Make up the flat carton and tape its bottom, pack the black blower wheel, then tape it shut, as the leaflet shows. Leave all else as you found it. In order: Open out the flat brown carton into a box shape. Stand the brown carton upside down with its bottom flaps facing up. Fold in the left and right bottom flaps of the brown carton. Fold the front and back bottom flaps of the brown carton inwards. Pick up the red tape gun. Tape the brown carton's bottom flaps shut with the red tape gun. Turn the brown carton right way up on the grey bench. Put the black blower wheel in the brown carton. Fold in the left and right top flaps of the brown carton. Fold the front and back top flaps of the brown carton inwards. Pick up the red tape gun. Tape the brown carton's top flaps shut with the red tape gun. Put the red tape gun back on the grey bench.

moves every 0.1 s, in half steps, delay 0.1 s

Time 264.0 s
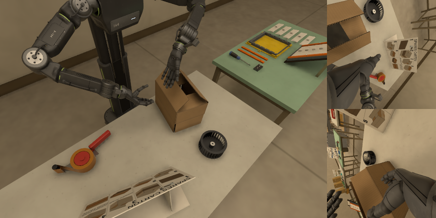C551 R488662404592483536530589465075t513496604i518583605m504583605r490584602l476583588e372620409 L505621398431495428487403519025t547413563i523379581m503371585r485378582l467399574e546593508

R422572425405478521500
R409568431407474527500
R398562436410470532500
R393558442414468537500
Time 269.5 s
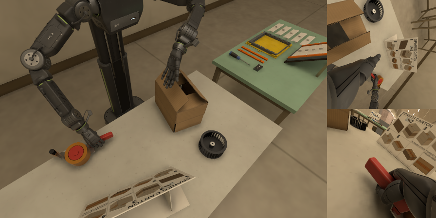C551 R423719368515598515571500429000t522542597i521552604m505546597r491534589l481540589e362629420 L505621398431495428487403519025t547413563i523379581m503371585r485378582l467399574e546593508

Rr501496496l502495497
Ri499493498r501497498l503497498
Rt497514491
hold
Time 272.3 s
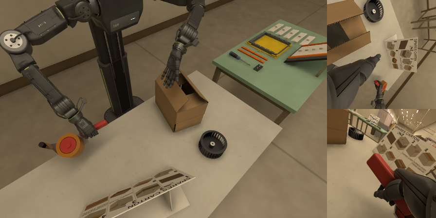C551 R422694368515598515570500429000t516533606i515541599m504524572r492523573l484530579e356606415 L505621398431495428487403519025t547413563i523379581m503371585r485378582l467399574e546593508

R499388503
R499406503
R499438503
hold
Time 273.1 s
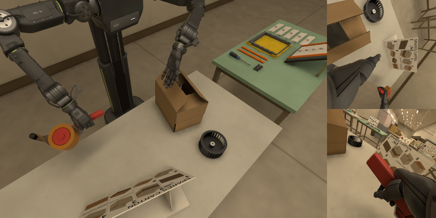C551 R423676368516598515570500429000t516533606i515540598m504523572r491522573l484530578e355587415 L505621398431495428487403519025t547413563i523379581m503371585r485378582l467399574e546593508

hold
R494494502
R493494500496500505500
hold
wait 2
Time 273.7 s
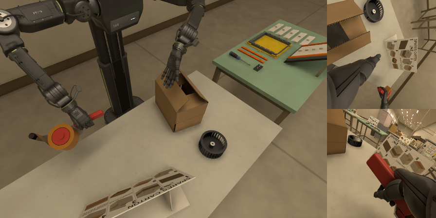C551 R423676368515598515570500429000t516533606i515540598m504523572r491522573l484530578e355586415 L505621398431495428487403519025t547413563i523379581m503371585r485378582l467399574e546593508

hold
hold
Rt500517492i502489493m500500495r502499493l504497494
Rt500517491r502498492l504496494
hold
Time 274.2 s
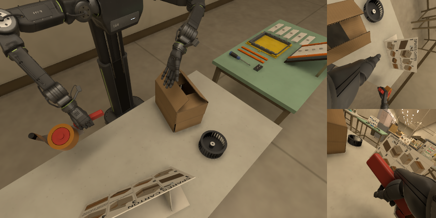C551 R422676368514598515570500429000t516533606i515540598m504523572r491522573l484530578e355586415 L505621398431495428487403519025t547413563i523379581m503371585r485378582l467399574e546593508

Rl503498497
Rt499517492i501489492l504499497
Rt499517491m500501497
Rl504500498
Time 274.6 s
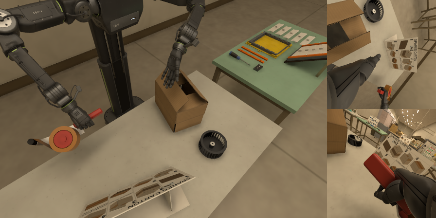C551 R422676368514598515570500429000t516533604i516540598m504523569r493522569l484528575e355586415 L505621398431495428487403519025t547413563i523379581m503371585r485378582l467399574e546593508

hold
hold
Rt499517491m500501497 Li499500501
Rt499516491 Lt508506503i499504505m500502502
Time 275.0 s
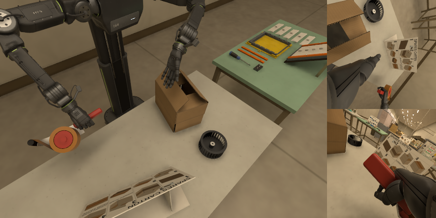C551 R422676368514598515570500429000t516533603i517539597m504524568r493522569l485528575e355586415 L505621398431495428487403519025t547413563i523379581m503371585r485378582l467399574e546593508

Lt519527517i497512512m500511510r501505505l500498498
Ri500490493m500501496 Lt512553532i496524519m500524516r502515513l502502503
Lt484573539i496525518m500528516r503520515l505506506
Lt451575527i498517511m500524510r503524514l508513511
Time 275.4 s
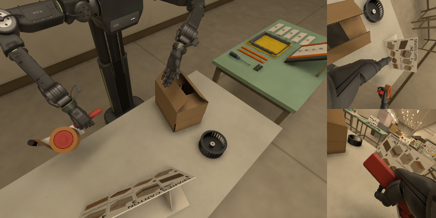C551 R422676368514598515570500429000t516532602i517539596m504524568r493522568l485528575e355586415 L505621398431495428487403519042t564446584i519395596m503387598r486387590l468399575e546593508

Lt456547513i499511506m500516505l507510508
Lt469527500m500510502r502512505
Lt488511497l502502502
R498492504496500501500 Lt494503499i500503501m500506500r501506501l501504503
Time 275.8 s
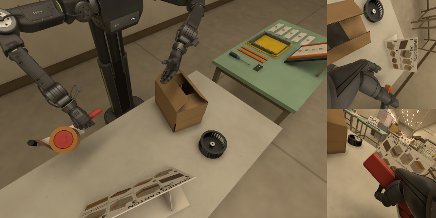C551 R422676368514598515570500429000t516532602i517539596m504524568r493522568l485528575e355586415 L505621398431495428487403519081t517506605i518411604m503409605r489408601l475411585e546593508

R509484506492500491500 L502494513503494498500l501503502
R521472510486500483500 L504488524508486494500
R530462511484500477500 L506484534512482492500
R532458512482500474500 L507482539513480491500
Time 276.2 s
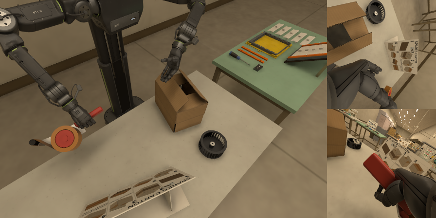C551 R425674368520597511570494429000t516532602i517539596m504524568r493521568l485528575e355585415 L505621399434498425485403516081t513508604i518415606m503413605r490413602l477415587e546590509

R532458512482500474500 L509482538513480491500
R533460509482500474500 L508484533513478494500
R534462508483500475500 L506486530509480496500
R535464505485500474500 L506488527511480498500
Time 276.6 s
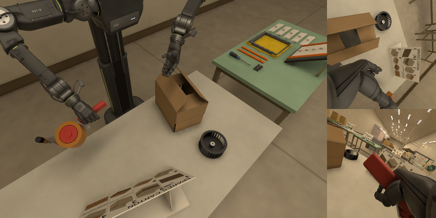C551 R431668370535594503567477430000t516532602i517539596m504524568r493521568l485528575e353585417 L507618404443506418479402507081t513508604i518415606m503413605r490413602l477415587e546577512

R538464506485500474500e466572528 L506488527509480499500e492462503
R538464506485500474500 L505488528509480499500e480438506
R554454509480500467500 L505488533510474500500e473428506
R592438515475498452500 L507484539512466507500e458408507
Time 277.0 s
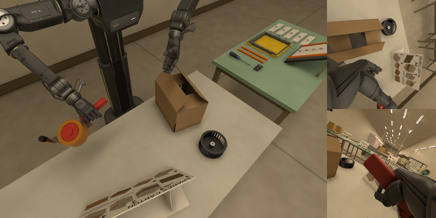C551 R435664369545589496563465430000t516532602i517539596m504524568r493521568l485528575e351587419 L508617408452511413478402500081t513508604i518415606m503413605r490413602l477415587e544568514

R623420513468498439500 L509486542513456513500e457414508
R632412509469498437500 L511488541514452520500e464432510
R623418503472500442500 L510494536514450524500e486470512
R621422500474500445500 L510496532511450531500e501494512
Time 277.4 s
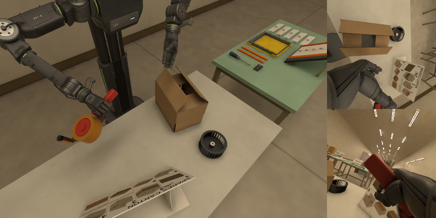C551 R450654370568572486550441437000t516532602i517539596m504524568r493521568l485527575e353596417 L510615413469514406484402490081t513508604i518415606m503413605r490413602l477415587e538554516

R621424497478500447500 L506500527510450536500
R621426497481500450500i499490493 L506502523510450539500
R623430496485500452500 L505508521510450544500
R626432496487498456500 L505512518511452548500
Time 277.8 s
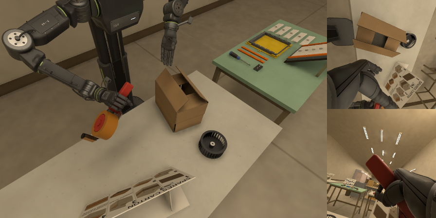C551 R473640369588544479527421446000t516532602i517538596m504524568r493521567l485527574e366601407 L512616417496518402510402482081t513508604i518415606m503413605r490413602l477415587e538553518

R628434495492498460500 L506516515512452553500
R630434496494496463500 L507518514511452555500
R630434496498494465500 L507522514513452559500
R629436497502492467500t499516491 L507524514515452560500e516524501
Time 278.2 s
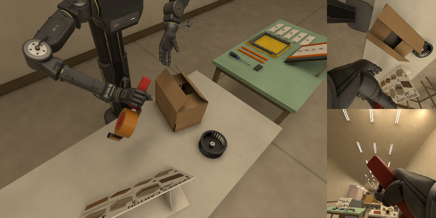C551 R494629367596521480508414449000t516532602i518538596m504524568r493521567l485527574e384606400 L514619419517526405542411483081t513508604i518415606m503413605r490413602l477415587e540556519

R630436499506492469500 L510528515517452561500e517530500
R631438500512490472500 L510530515518452562500
R632438502516488474500t499516491e636510504 L511536517521452563500
R634440505523486477500e637506513 L515538519522450565500
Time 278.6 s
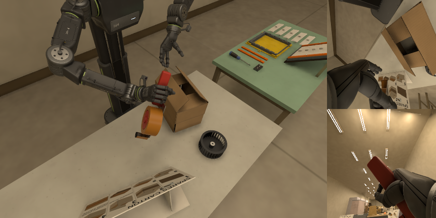C551 R515619366599504486495416445000t516531602i518538595m504524568r493521567l485527574e404610398 L516624421530543415573432491081t513508604i518415606m503413605r490413602l477415587e543560519

R634442508530484480500e636502521 L517542522525450565500
R634444512536482482500e632500531 L520548525526448567500
R633444518546480486500e630494537 L522552529528448566500
R634444522553478488500e628486546 L524556532531446566500
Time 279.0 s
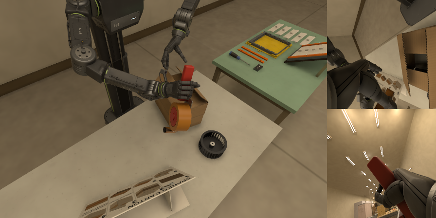C551 R537610367600493495491428432000t515531601i517538595m504524568r493521567l485527574e425611401 L519632424532565431593463508081t513508604i518415606m503413605r490413602l477415587e547567521

R632446531563474493500e621482550 L527562540534444564500
R631450536573472496500e617476558 L532568546536442563500
R609458535567476498500e596478556 L527560542529450550500
R567472524546484500500e568482539 L516538530519468531500
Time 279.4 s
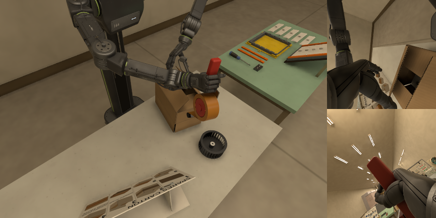C551 R559602371599487506500455410000t515531601i517537595m504524568r493521567l485527574e444609408 L524643431522586454594493534081t513508604i518415606m503413605r490413602l477415587e551576524

Re534488521
R502494503
hold
Ri498491494
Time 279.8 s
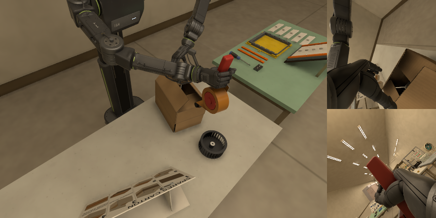C551 R565600374598485509504469405000t515531601i517537595m504524568r493521567l485527574e451606412 L526646434518590461590500543081t513508604i518415606m503413605r490413602l477415587e552579527

Ri498491493 L498498501500500500500
R498496504
hold
R498496504i497491493
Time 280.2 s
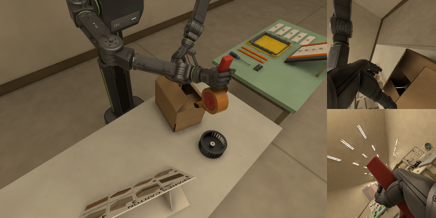C551 R565600374598485509504469405000t515530601i518537594m504524568r493521567l485527574e451606412 L526646433518591462590500543081t513508604i518415606m503413605r490413602l477415587e552579526

hold
hold
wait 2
Rt494514498i498491492m501501496r500500495l503498495
Rt498524491l504496493
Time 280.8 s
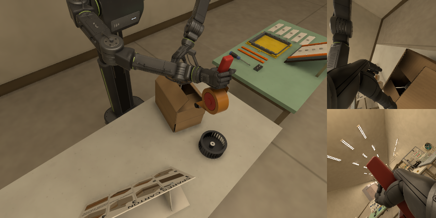C551 R566600373599485509504469405000t515530601i518537594m504524568r493521567l485527574e451606413 L526646433518591462590500543081t513508604i518415606m503413605r490413602l477415587e552579526

Rt500527486l503497493
Rt499529484i499493494l502497494
Rt499527485l502499495
Ri499492495l502499495
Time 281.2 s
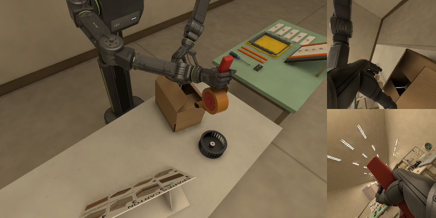C551 R566600374599485509504469405000t513532602i517536592m504525569r493521567l485524569e451606413 L526646433518591462590500543081t513508604i518415606m503413605r490413602l477415587e552579526

Ri499493496l502500495
hold
Ri499495498l503499495
hold
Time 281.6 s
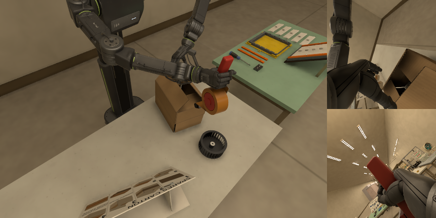C551 R566600373599485509504469405000t509536599i517534591m503526568r493522566l484524566e451606413 L526646433518591462590500543081t513508604i518415606m503413605r490413602l477415587e552579526

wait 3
R493494505
hold
hold
R495496503500500500500
R495496503
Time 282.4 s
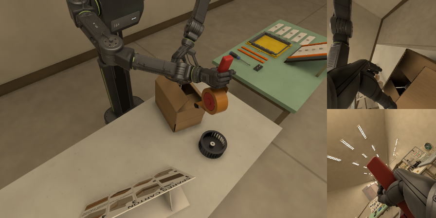C551 R565600374599485509504469405000t509536599i517534591m503526568r493522566l484524566e451606412 L526646433518591462590500543081t513508604i518415606m503413605r490413602l477415587e552579526

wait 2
Rt496515495i499492492m502500494r500500495l503500495
Rt496517494
Ri499493493
Rt498519492i500496496m503498492r500500494l503499495
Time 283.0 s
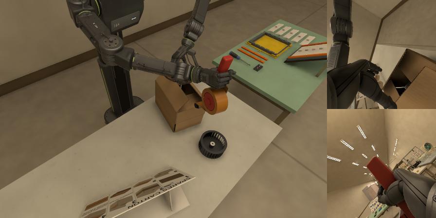C551 R565600374598485509504470405000t508535601i517532589m503527568r493522566l484524566e451606412 L526646433518591462590500543081t513508604i518415606m503413605r490413602l477415587e552579526

Ri500497497
Rt499520491r500499494
Ri500497498l503499494
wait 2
Rt485492499i499495493m501499493r500500494
Rt486494499
Rt487497499m503499492
Rt496505498i500499499
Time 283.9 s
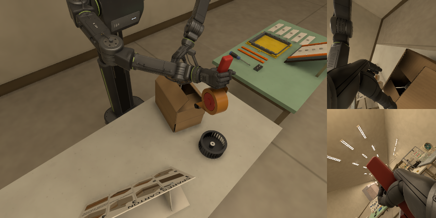C551 R565600374598485509504470405000t502528601i516528584m503526568r493522566l484524566e451606412 L526646433518591462590500543081t513508604i518415606m503413605r490413602l477415587e552579526

Rt502507499m502499492
Rt504508499l502499494
Ri499500499m502499491r500499493
hold
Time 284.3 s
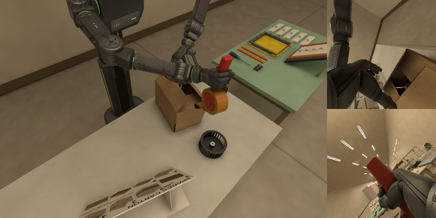C551 R565600374598485509504470405000t501527602i516527583m505526568r493522566l484524566e451606412 L526646433518591462590500543081t513508604i518415606m503413605r490413602l477415587e552579526

hold
Rt494498500i500498495m500500494r500500494l503500494
Rt494499500
hold
Rt499505499i500499499m500500494
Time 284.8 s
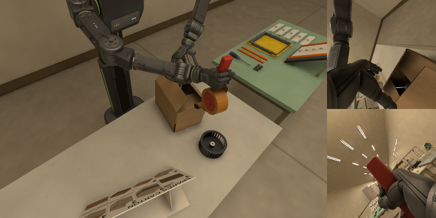C551 R565600374598485509504470405000t501525602i516527580m505526568r493522566l484524565e451606412 L526646433518591462590500543081t513508604i518415606m503413605r490413602l477415587e552579526

Rl503499494
Rt501507499
Ri500499500
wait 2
Rt495498499i500498495
Rt495499499
hold
Rt499503499i500499499
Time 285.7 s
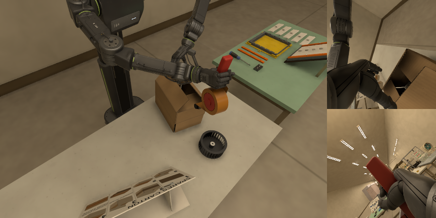C551 R565600374598485509504470405000t498522602i516526577m504526568r493522566l484524565e451606412 L526646433518591462590500543081t513508604i518415606m503413605r490413602l477415587e552579526

Rt500504499i500500499
Rt501504499
Ri500500499
hold
hold
Rt496501499i500499494
Rt496503499
hold
Rt499504500i500499499
hold
hold
Rt500505499
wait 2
Rt495499498i499499494
Rt495500499
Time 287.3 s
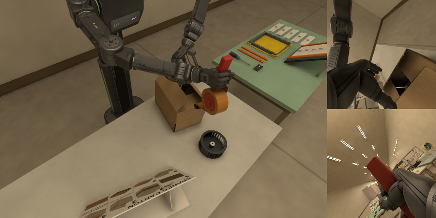C551 R565600374598485509504470405000t498524602i516527574m504526568r493522566l484524565e451606412 L526646433518591462590500543081t513508604i518415606m503413605r490413602l477415587e552579526

hold
Rt499502499
Ri500498498
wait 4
R493532514497500499500 L497520502
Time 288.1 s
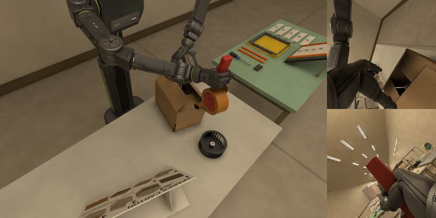C551 R565600374598485509504470405000t496523601i516527572m504525568r493522566l484523565e451606412 L526646433518591462590500543081t513508604i518415606m503413605r490413602l477415587e552579526

R490570524493500497500 L498542504
R485602532491498497500 L498562504
R485610532489498495500e517556532 L498568504
R485604535489498495500e524550535 L499568503
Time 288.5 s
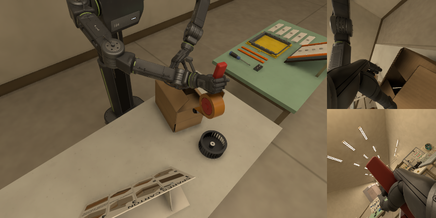C551 R564609376598484509504467406000t496523601i516527572m504525568r493522566l484523565e451612414 L526652434518591462590500543081t513508604i518415606m503413605r490413602l477415587e552582526

R486590533491498497500 L498566504
R485564532493498497500 L498564504
R486540529 L496562505
R485524525 L498562504
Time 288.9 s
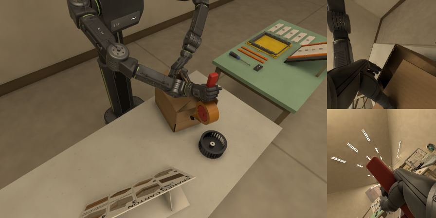C551 R562625381598482511504462407000t496523601i516527572m504525568r493522565l484523565e453619418 L526663434518591462590500543081t512509604i517414605m503413605r490413602l477415587e553589524

R485516525 L497562502
R483512528 L497556502t503498501
R480508535502500503500 L497546502t503496501i501501500m500501500
R477504545503500505500 L498534501t504491503i501502501m500502501
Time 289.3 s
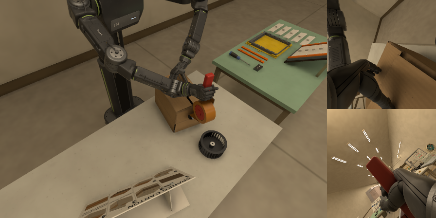C551 R560629385598482511504462407000t496523601i516527572m504525568r493522565l484523565e451622418 L526671434518590461590500543081t508509603i516415606m503413605r490413602l477415587e552595522

R473500552506500505500e458510473
R472500558507498507500e458508473 Lt505494502i503502501m500501500
R473500557509498506500t498501499i500500497e461506478 Lt505498501i504503501
R479500541e473504485 Lt505499501
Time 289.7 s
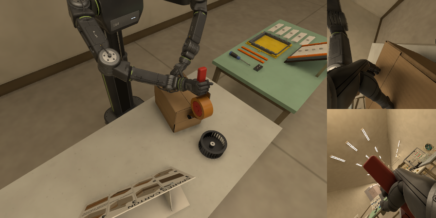C551 R557629393598483511504464407000t495523601i516525570m504525567r492522566l483524566e444624414 L525673434517590460590501543079t507505604i514412604m503414606r490413602l477415587e552597523

Ri500500498 Lt505500500i504503501m500499500
Rt500501500i500500498l503498493 Lt505500500i504502501
Lt505501500
Lt505500501
